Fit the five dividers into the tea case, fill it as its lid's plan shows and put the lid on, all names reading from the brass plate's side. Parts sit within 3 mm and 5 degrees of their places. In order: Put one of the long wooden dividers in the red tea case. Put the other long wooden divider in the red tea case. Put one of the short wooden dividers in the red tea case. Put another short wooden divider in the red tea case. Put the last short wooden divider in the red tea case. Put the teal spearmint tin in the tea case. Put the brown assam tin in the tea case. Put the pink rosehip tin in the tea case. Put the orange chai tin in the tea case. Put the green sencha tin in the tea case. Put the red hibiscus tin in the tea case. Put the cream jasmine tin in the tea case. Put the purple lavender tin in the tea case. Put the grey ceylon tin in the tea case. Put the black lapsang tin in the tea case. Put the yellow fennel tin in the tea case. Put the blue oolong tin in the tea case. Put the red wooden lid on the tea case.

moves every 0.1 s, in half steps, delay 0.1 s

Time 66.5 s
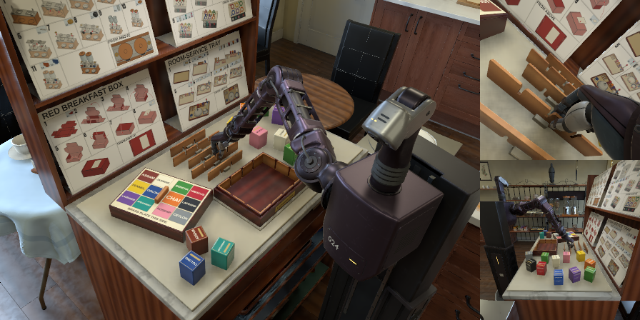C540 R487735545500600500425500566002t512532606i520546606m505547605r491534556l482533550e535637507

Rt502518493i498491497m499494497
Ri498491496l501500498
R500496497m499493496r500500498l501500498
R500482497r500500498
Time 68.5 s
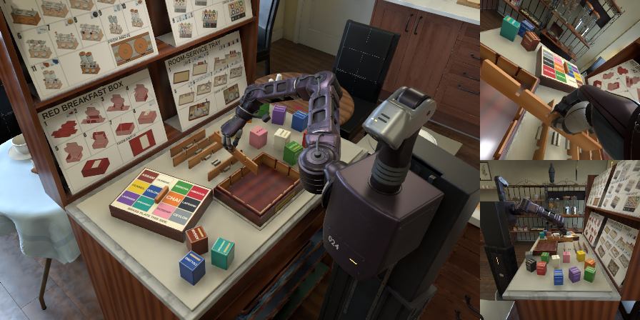C540 R500714528500600500424500435000t512534605i521546605m505547605r492536547l482535542e564645509

R520500466500430500500e462490504
R520500466500430497500e450472501
R520500466500430497500e443466499
R522500468500430500500e443464496
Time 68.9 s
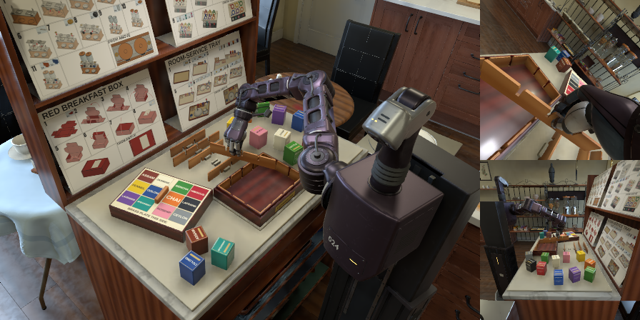C540 R505714522500600500465500406000t512534605i521546605m505547605r492536547l482535542e556640509

R523500466500430500500e442460492
R523500466500430500500e441458488
R523500466500430500500e439458483
R520500466499430499500t504516494m499492496e440460481
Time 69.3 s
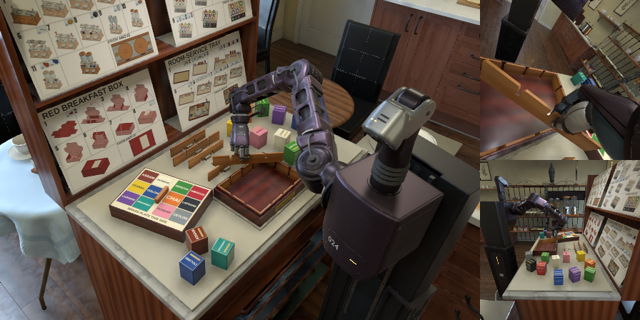C540 R510714516499600500516500401000t512534605i521546605m505547605r492536547l482535542e544630506

R520502466499432499500e442462478
R520508469500434500500e442464475
R520512472500438500500e452474477
R516518476500454500500
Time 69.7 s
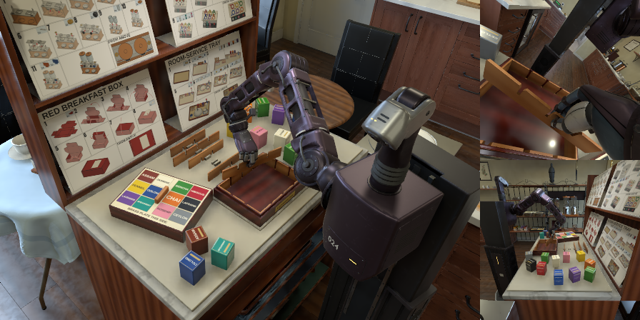C540 R514716510500600500561500420000t513534605i521546605m504547605r492536547l482535542e533622501

R509520483500470500500
R503512492500486500500
R501504496
R500500497
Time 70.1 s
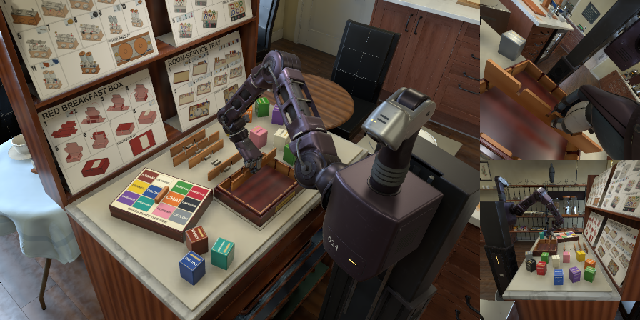C540 R516719507500600499575500434000t513534605i521546605m504547605r492536547l482535542e531623500

hold
hold
R501504499496504499500
R501508501492508497500
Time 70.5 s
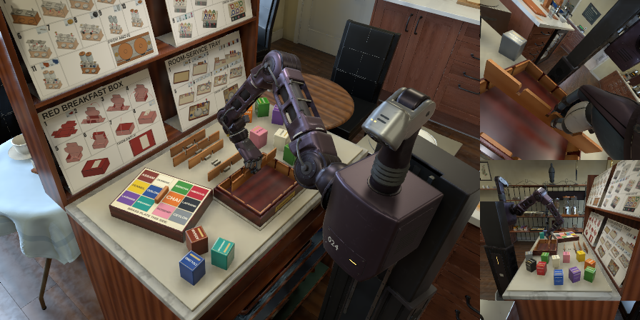C540 R516719507500600498574499433000t513534605i521546605m504547605r492536547l482535542e531624501

R500510500493506498500t502517493
R501510499
R503508497
R501508499
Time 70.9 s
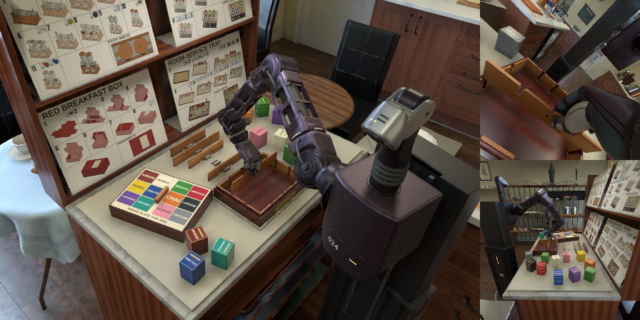C540 R517722508501600495572496431000t512534605i521546605m504547605r492536547l482535542e530626502

R499510499
R499510499501500499500
R499510496503500497500
R500510494506500497500
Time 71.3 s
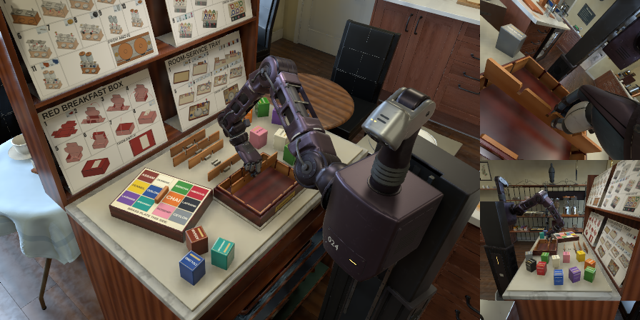C540 R517724508502600496572496431000t512534605i521546605m504547605r492536547l482535542e529628502

R499510496
R499510496501500499500
R500510497
R500510497
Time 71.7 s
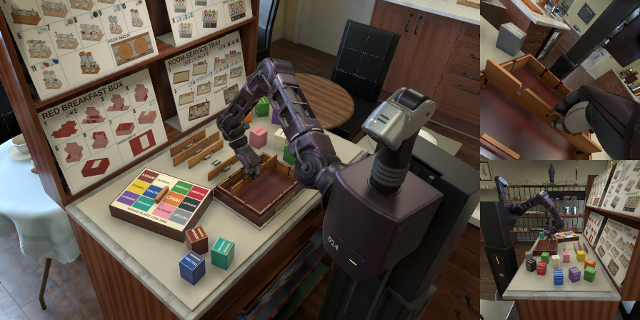C540 R517726508503600497572496431000t512534605i521546605m504547605r492536547l482535542e527629502

R500510497i497490496
R500510497
R500510497
R500512497
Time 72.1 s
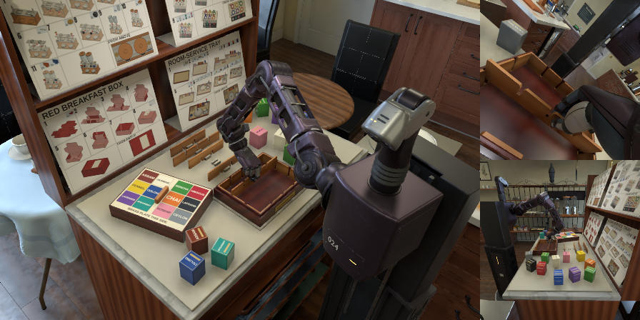C540 R517729507503600497572496431000t512534605i520546605m504547605r492536547l482535542e526631502

R500512497
R500510497
R500510497
R500510497
